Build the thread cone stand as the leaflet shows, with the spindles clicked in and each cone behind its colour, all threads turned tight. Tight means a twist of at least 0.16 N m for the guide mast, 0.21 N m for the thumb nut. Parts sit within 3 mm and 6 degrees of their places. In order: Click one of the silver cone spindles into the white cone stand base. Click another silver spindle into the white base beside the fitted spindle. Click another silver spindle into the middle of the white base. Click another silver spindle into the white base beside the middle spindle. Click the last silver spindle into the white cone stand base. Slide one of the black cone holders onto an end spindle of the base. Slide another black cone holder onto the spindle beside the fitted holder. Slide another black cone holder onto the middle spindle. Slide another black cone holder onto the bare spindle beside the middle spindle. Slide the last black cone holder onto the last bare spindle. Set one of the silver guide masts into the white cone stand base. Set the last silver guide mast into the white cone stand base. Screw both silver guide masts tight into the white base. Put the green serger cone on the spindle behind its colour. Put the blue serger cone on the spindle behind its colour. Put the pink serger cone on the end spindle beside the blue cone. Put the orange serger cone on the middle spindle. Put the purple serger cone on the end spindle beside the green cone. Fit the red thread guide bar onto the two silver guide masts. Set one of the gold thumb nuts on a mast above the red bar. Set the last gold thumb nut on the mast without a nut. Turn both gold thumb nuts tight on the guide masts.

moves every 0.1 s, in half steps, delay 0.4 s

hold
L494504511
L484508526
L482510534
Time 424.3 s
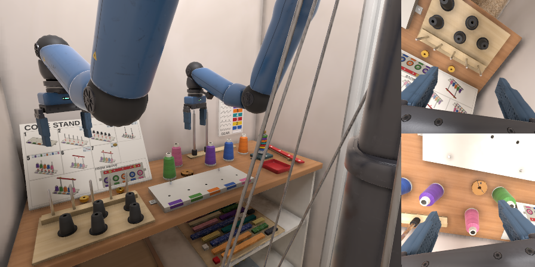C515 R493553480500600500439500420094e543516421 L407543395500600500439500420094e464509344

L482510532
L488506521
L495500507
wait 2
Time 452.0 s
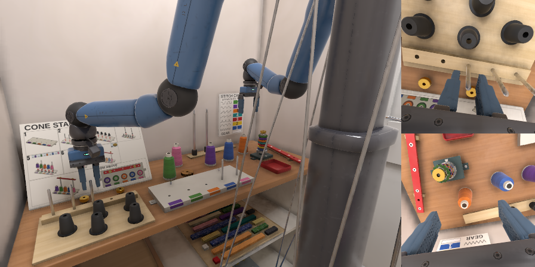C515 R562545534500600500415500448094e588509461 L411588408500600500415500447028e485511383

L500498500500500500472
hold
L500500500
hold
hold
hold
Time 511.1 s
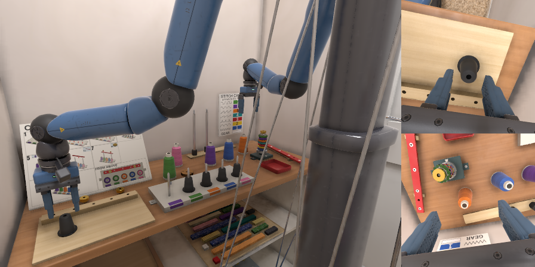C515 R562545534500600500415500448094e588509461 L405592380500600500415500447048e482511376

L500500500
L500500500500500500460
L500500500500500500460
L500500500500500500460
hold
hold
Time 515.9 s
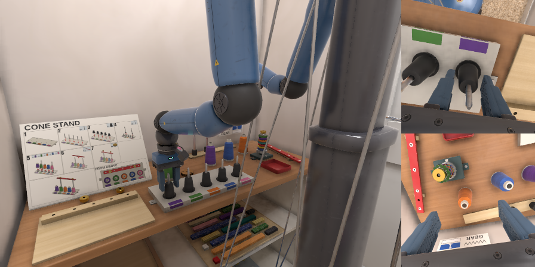C515 R562545534500600500415500448094e588509461 L471594421500600500415500447043e517512360

L500440500
L501434505500500500490
L507430523502500501500
L515432544503500502500
L523442570503500502500
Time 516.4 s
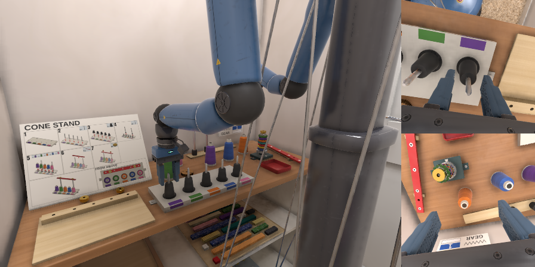C515 R562545534500600500415500448094e588509461 L471585421500600500415500447043e519512359

L530452589506500501500
L534462598508500502500
L534470601505500503500
L533478603505500503500
L535482604506500501500
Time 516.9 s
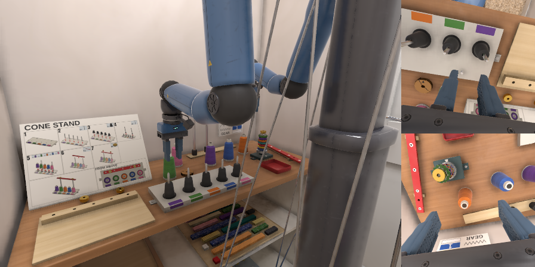C515 R562545534500600500415500448094e588509461 L476568436498600503415500447033e512513362

L538486603
L536488602504500500500
L535490604
L535492604503500502500
L532492604505500503500
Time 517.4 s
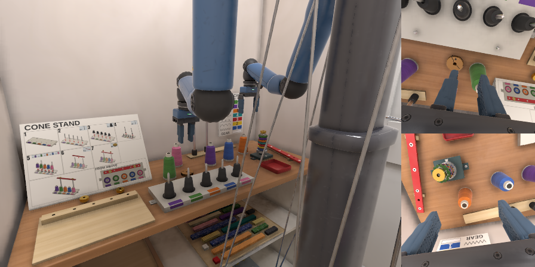C515 R562545534500600500415500448094e588509461 L486562464495600507415500447033e505514382

L531490606508500502500
L530490605508500502500
L525490604509500505500
L512490606509500505500
L501492599508500502500
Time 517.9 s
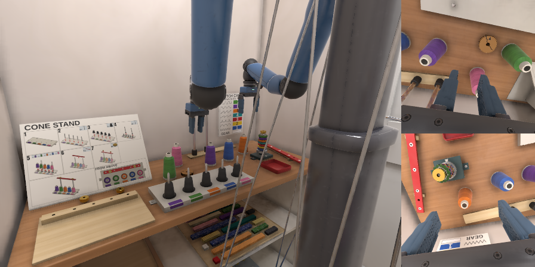C515 R562545534500600500415500448094e588509461 L495560493493599511415500447033e504509407

L489494575
L482498548
L486498522502500501500
L496498507
hold
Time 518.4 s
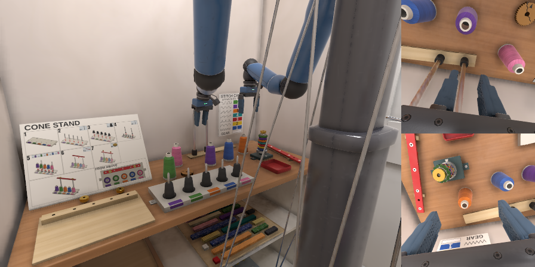C515 R562545534500600500415500448094e588509461 L498558519489598517415500447033e505496429

hold
hold
hold
hold
L499502497
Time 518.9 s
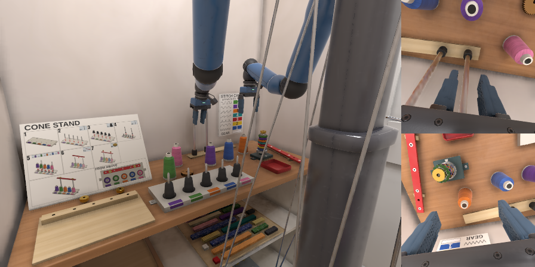C515 R562545534500600500415500448094e588509461 L496558522489598517415500447033e505494432

hold
hold
hold
L487498520
L474498543
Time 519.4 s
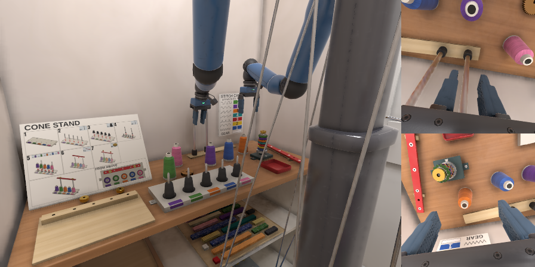C515 R562545534500600500415500448094e588509461 L496558522489598517415500447033e505494432

L470498549
L474500543
L484498526
hold
hold
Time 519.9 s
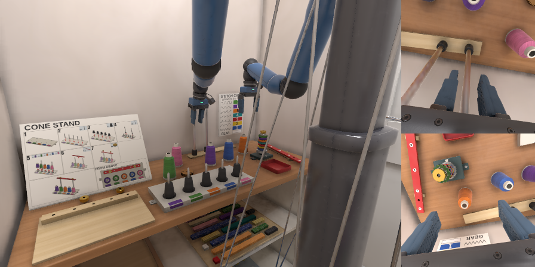C515 R562545534500600500415500448094e588509461 L492558529489598517415500447033e503487440

L501498498500502500466
hold
L500500500500500500500
hold
hold
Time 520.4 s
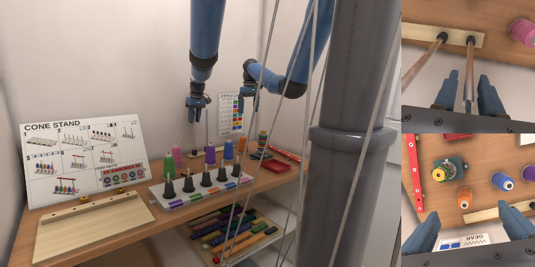C515 R562545534500600500415500448094e588509461 L490558532489598517415500447033e501482445

hold
R497500498500500500460 L501494498
R478506494500500500460 L499472497
R454514486500500500460 L499448495
R433520480 L494438471500502500500
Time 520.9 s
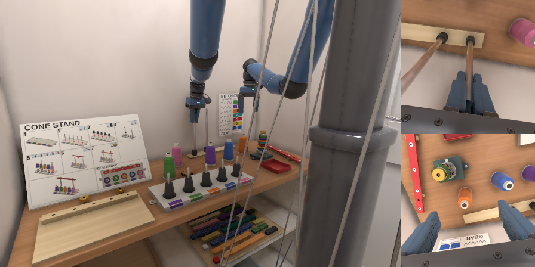C515 R562545534500600500415500448094e588509461 L490558532489598517415500447013e501482445

R419522479500500500460 L492438444498506499500
R410524478500500500461 L488450416497508498500
R408526479 L487460398495508497500
R406524485 L485472390495508497500
R405524494 L482478391494506499500
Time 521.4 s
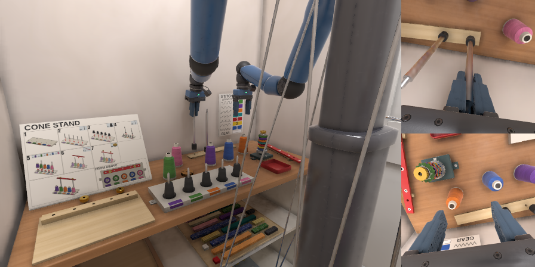C515 R549550530501600500415500448058e583508460 L489546526490598517414500449013e501491436

R409520510 L481486390494504499500
R419516525 L476492389
R443508531 L473498390497502498500
R466502529501498503500 L472502389
R484498518 L472504389500498500500
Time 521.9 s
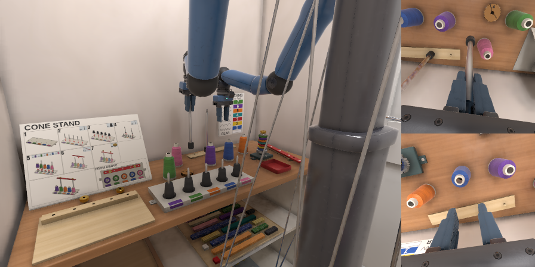C515 R523557528501600500415501448034e572504465 L485538497493599514411500455013e500505414

L471508391502494501500
L470512392502492504500
L469518394504492505500
L468532403505492503500
L471544417505492503500
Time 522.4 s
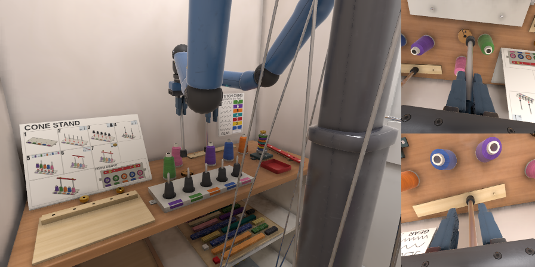C515 R514558534500600500415500447034e565498472 L477538468494599514411501454013e502513390

L481546446502494504500
L491542473
L496526491
hold
L501500503
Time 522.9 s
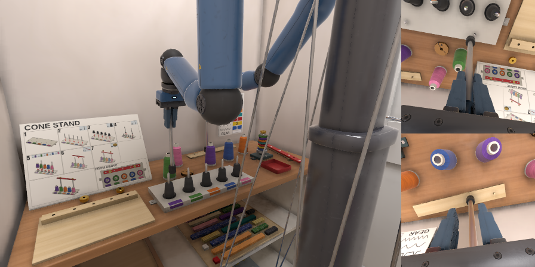C515 R514558533500600500415500447034e565498472 L469547444489598518415500448013e511514366

hold
hold
hold
hold
R502498501 L500496500
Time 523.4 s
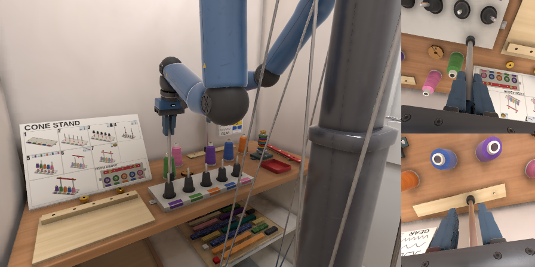C515 R514558534500600500415500447034e565498472 L469551443489598517415500448013e512513365

hold
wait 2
R487500520
R473500540
R468500548
R472502542500500500466
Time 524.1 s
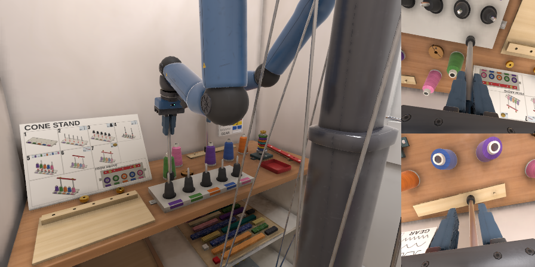C515 R514558534500600500415500447034e565498472 L469551443489598517415500448013e512513365

R484498526
hold
L502498497
hold
hold
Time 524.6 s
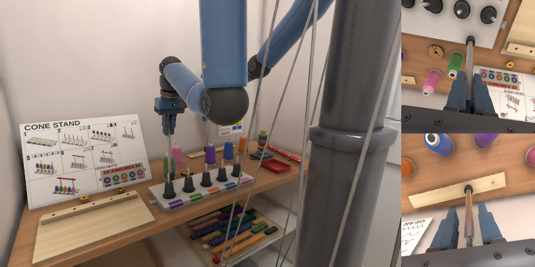C515 R508558544500600500415500447034e557487482 L469551443489598517415500447013e512513365

R500496500
R500482500
R505464496498494499500
R525464490496472495500
R548472480493448493500
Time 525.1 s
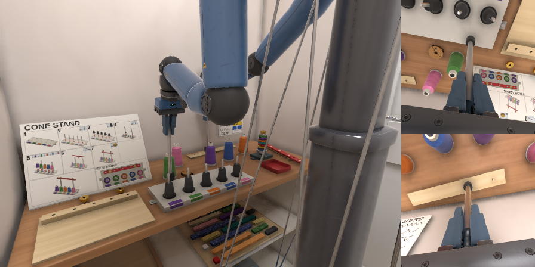C515 R508558544500600500415500447013e557487482 L469551443489598517415500448013e512513364

R568480473492428490500
R582484470491412488500
R589486470492406483500
R587488469494404482500
R584490462498404480500
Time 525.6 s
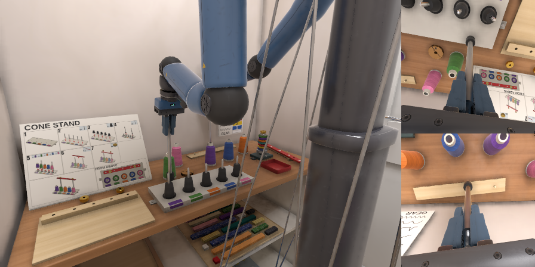C515 R515551541504600497433500426013e562493478 L469551443489598517415500448013e512513365

R582488454501404479500
R571484438505408480500
R558482421509414482500
R531482407509428485500
R503486399506436490500
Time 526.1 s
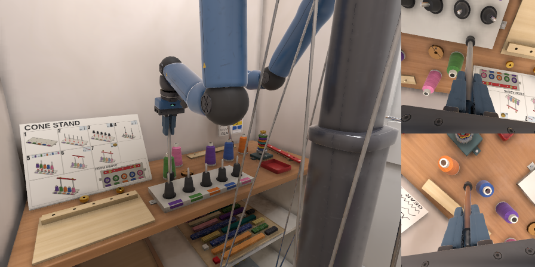C515 R538547532521598504516500401013e574505464 L469551443489598517415500448013e512513365

R475494398499428497500
R453502404491416504500
R440506414482410506500
R435510423478408505500
R433514429476406502500
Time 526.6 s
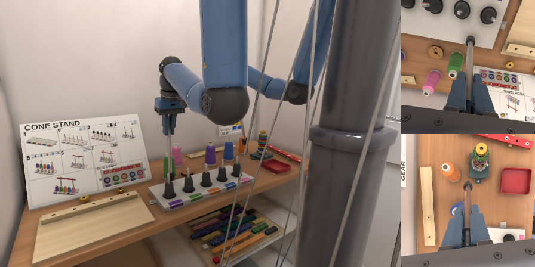C515 R547543508522594528578500438013e591514438 L469551443489598517415500447013e512513365

R436516433473406498500
R436516435474406493500
R442518438477414491500
R455522451482434491500
R472520469490456494500
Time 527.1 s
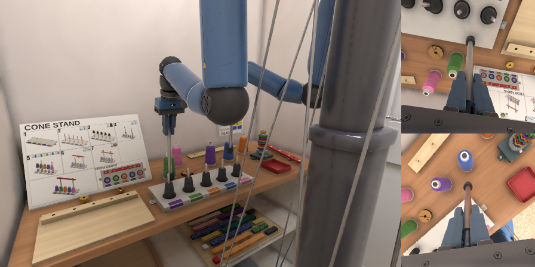C515 R531545486498598518598499519013e594514434 L469551443489598517415500448013e512513365

R488512485495478497500
R496502495
hold
hold
R499504502 L500504500
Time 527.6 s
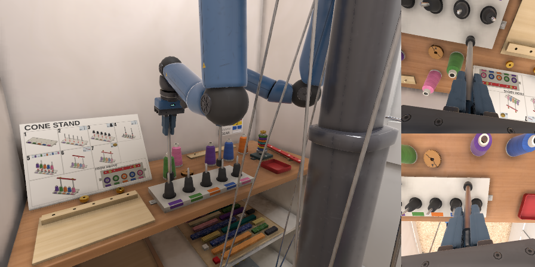C515 R519551473500600500569500573013e587513437 L469551443489598517415500448013e512513364

R499508502 L500508500
R499510502 L501510498
R500512500 L501510498
R501512498 L501512498
R501510498 L500512500
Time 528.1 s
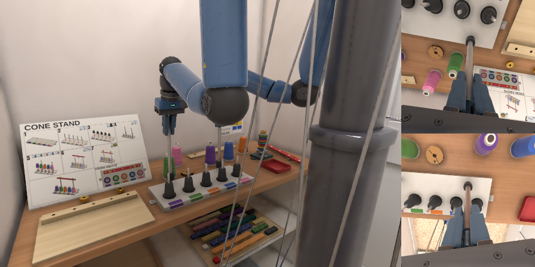C515 R519552473500600500568500573013e587513437 L469551443489598517415500447013e512513364

R500506500 L500506500
hold
hold
L503500499500500500521
hold
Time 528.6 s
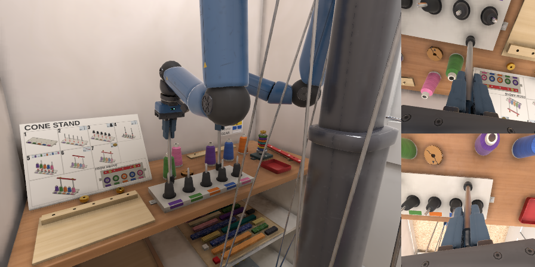C515 R519555473500600500568500573013e588513437 L469555443489598517415500447013e512513364

hold
L501498498
hold
hold
L500500500493498496500
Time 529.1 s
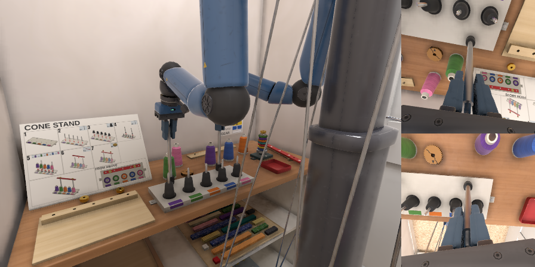C515 R519555473500600500568500573013e588513437 L469555443489598517415500447033e512513364

L501500498483498490500
L501500498476500485500
L501498498478502486500
L500498500486476489500
L500500500494432494500
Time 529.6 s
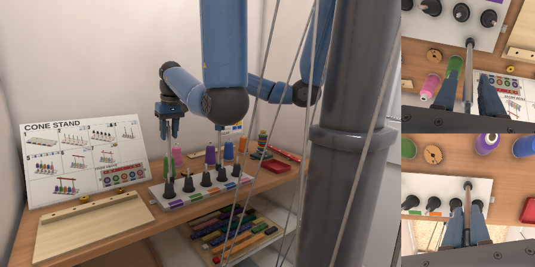C515 R519555473500600500568500573013e588513437 L469555443493599512415500447034e510514367

L500500500498404499500
L500500500500396500500
L500500500500394500500
L500500500500392500500
L499500502500394500500
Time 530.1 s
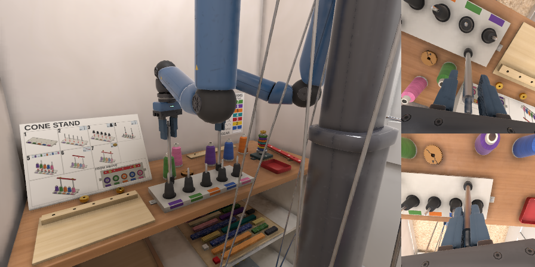C515 R519555473500600500568500573013e588513437 L470554442500600500445500416034e507514374

L499500502500394500500
L500500500500394500500
L500500500500394500500
L500500500500394500500
L499500502500394500500
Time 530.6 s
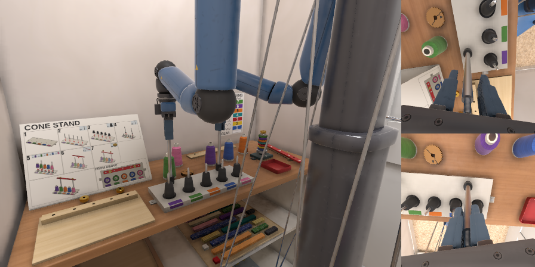C515 R519555473500600500568500573013e588513437 L469554442500600500541500409034e507514374

L499500502500392500500
L499500502500392500500
L500500500500418500500
L500500500500462500500
L500500500500490500500
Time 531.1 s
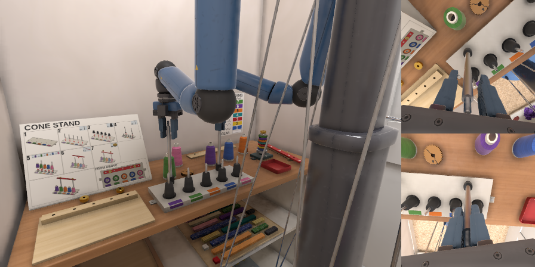C515 R519555473500600500568500573013e588513437 L470554442500600500599500486034e507514374

hold
hold
L499500502500502500466
hold
hold
